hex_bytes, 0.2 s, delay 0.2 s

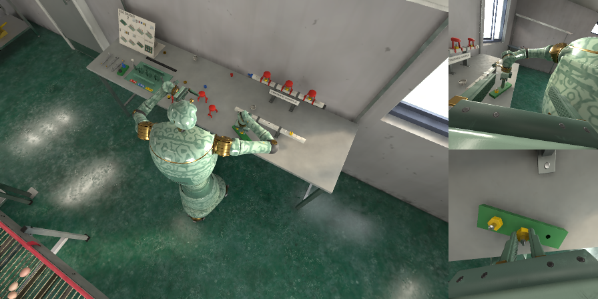R 99 1538 866, 0 100 0, 91 0 -41, 22. L -246 1278 967, 86 7 -51, -50 -5 -86, 110. Base. Camera 2437, -2 91 42, 100 2 0

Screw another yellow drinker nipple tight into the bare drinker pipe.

8D692368880180948DD50800800800800800800000800800800
